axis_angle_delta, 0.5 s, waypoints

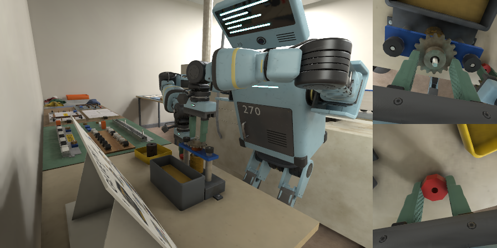R 400 -181 22, 0 0 -100, -13 -99 0, 32. L 472 -2 176, 1 -2 -100, 0 -100 2, 44. Base. Camera 874 472 369, -58 -78 -24, -80 59 2

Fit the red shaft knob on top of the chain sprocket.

right position: 1.5 3.7 9.1; rotation: -0.01 0.00 1.00 51.2; gripper: 2.2
left position: -1.3 9.2 3.4; gripper: 8.3
base: 0.0 0.0 0.0
